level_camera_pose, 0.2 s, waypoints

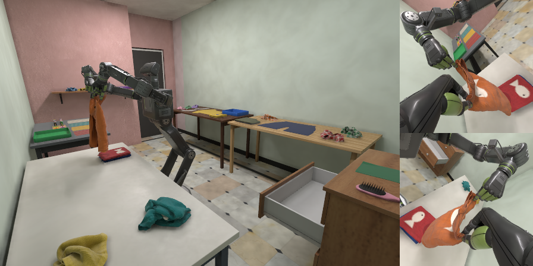R -801 116 1465, -15 98 -15, 70 0 -71, 0, tips 10 42 124, 17 50 125, 6 45 63, -10 43 56, -22 42 51. L -680 117 1347, -15 98 -16, 70 -1 -71, 0, tips 15 -41 125, 16 -56 127, 6 -45 63, -10 -43 56, -22 -42 51. Base. Camera 1370, -1 27 96, 100 2 0
R300529616485598485570500429000t500500500i500500500m500500500r500500500l500500500 L330529587485598484570499429000t500500500i500500500m500500500r500500500l500500500 B500500500

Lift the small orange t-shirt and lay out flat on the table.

R297525613484598485570500429000t510539478i508462475l501499500 L327525584485597484570499429000t506459476i510542474m500500501l501501501 B501501500
